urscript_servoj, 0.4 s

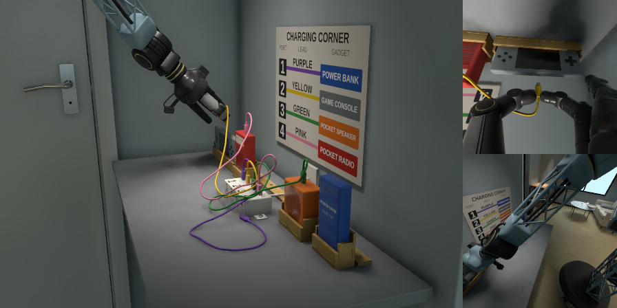R joints -65 67 -2 70 -80 24 19, 594 830 141, 62 33 -71, -45 89 2, 5, tips 0 -18 159, 30 94 177, 0 10 161, -30 94 177. Torso joints 633. Camera 773 -483 393, -11 96 -27, 99 11 -2
servoj([-1.1307, 1.1730, -0.0282, 1.2220, -1.3935, 0.4143, 0.3330])
rq_move(247)
set_thumb([0.000, -0.018, 0.159])
set_index([0.030, 0.094, 0.177])
set_middle([0.000, 0.010, 0.161])
set_ring([-0.030, 0.094, 0.177])
set_torso([0.633])

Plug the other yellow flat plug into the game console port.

servoj([-1.1456, 1.1994, -0.0493, 1.2056, -1.4105, 0.4153, 0.3705])
rq_move(255)
set_thumb([0.000, -0.007, 0.153])
set_index([0.030, 0.095, 0.177])
set_middle([0.000, -0.006, 0.151])
